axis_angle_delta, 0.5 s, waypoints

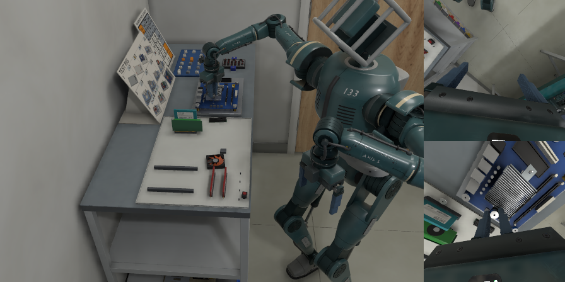R 253 -594 941, 0 0 -100, -96 -28 0, 19. L 413 262 1115, 0 0 -100, 0 100 0, 110. Base. Camera 1015 811 1916, -37 -70 -62, -87 50 -4

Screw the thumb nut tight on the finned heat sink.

right position: 0.0 0.1 0.1; rotation: 0.00 0.00 -1.00 69.3; gripper: 0.9
left position: 0.0 0.0 0.0
base: 0.0 0.0 0.0
